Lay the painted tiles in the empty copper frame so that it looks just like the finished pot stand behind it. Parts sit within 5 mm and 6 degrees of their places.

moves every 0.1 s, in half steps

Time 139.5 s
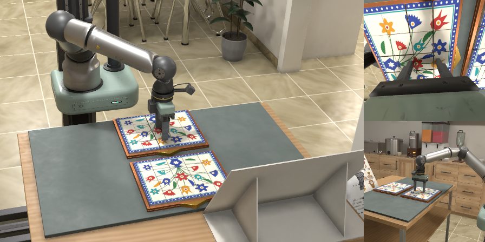C533 R493758636500600500531500405062e411684672

R498466507
R493444517
R487428541e479460531
R480424564e468452541
R474420581e464442555
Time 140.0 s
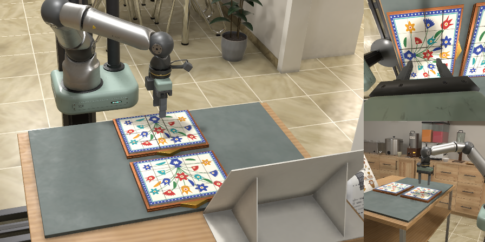C533 R489740647500600499531499405062e406675679

R472420588e461440563
R472428584e464448561
R475440574e471458555
R484460550
R492478526
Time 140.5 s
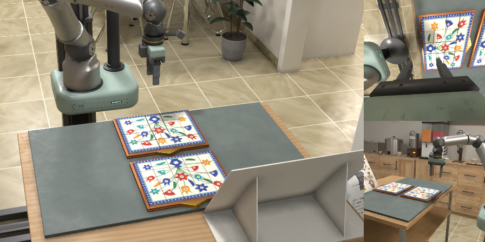C533 R483724666500600499531499405062e397662695

hold
R499498503
hold
hold
hold
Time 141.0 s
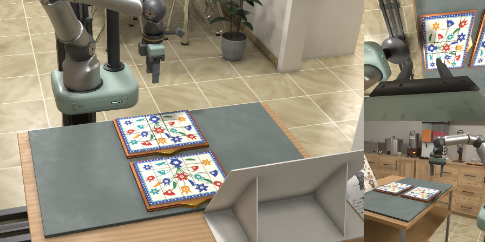C533 R483724667500600500531500405062e397662695

hold
hold
hold
hold
hold
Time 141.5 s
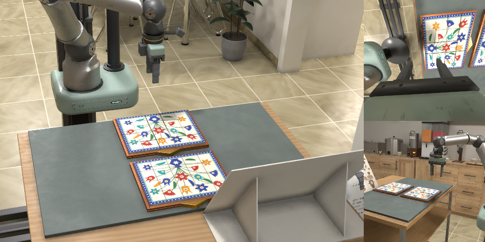C533 R483724667500600500531500405062e397662695

done
